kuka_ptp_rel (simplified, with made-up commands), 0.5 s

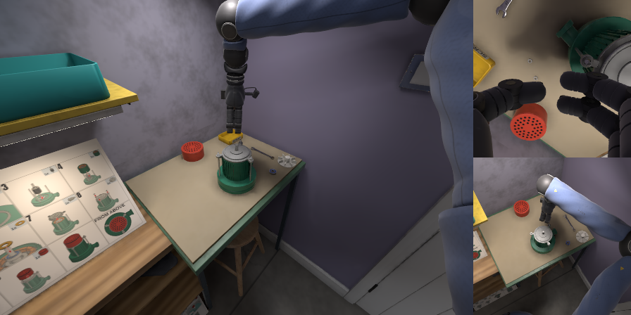R joints 125 26 -114 97 -76 28 -12, 795 -103 191, 4 2 -100, -98 17 -3, 13, tips 0 -19 159, 15 18 161, -15 17 160. Torso joints 524. Base. Head -8 36. Camera 143 -17 534, 80 -12 -60, -15 -99 0

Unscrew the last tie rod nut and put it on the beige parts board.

PTP_REL {A1 0.15, A2 4.90, A3 4.48, A4 8.12, A5 -1.70, A6 -2.45, A7 50.34}
